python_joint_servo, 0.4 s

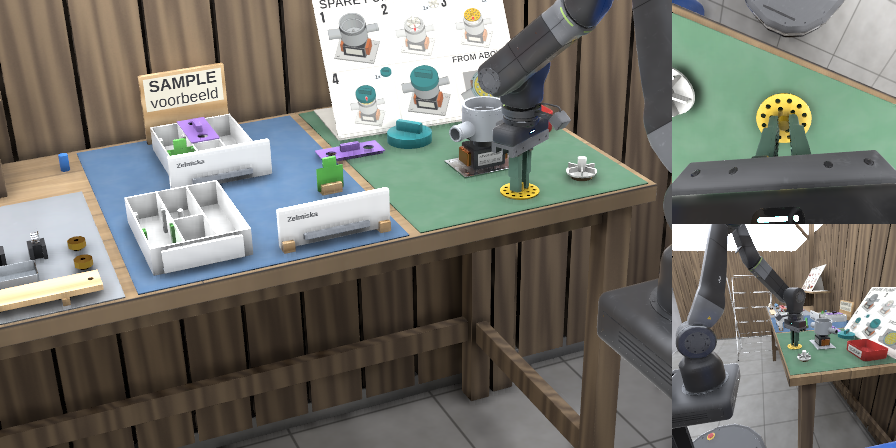R joints -26 29 103 0 48 0, 449 116 18, 0 0 -100, -43 90 0, 12. Torso joints 404. Base. Camera -1159 1039 850, 85 -30 -44, -35 -93 -5
arm.servo_j([-0.450, 0.511, 1.797, -0.001, 0.832, 0.004])
arm.gripper.move(0.012)
torso.move(0.404)
base.move(0.000, 0.000, 0.000)

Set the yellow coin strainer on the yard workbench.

arm.servo_j([-0.449, 0.513, 1.796, -0.001, 0.832, -0.002])
arm.gripper.move(0.028)
